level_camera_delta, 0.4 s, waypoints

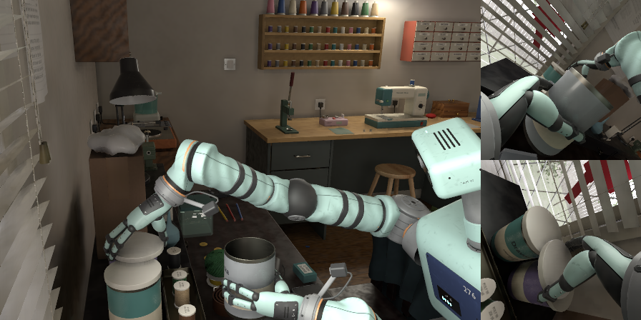R -185 406 733, -21 95 23, -82 -4 -57, 81, tips 12 -11 102, 18 94 101, 3 94 104. L 26 440 690, -45 0 89, 89 1 45, 81, tips 13 11 103, 18 -89 104, 4 -86 105. Camera 539, 1 29 96, 100 -2 0

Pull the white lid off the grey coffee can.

R500502500500500500497t499513502i498485504m501489502 L500500500500500500490t500467502i500524504m500516500
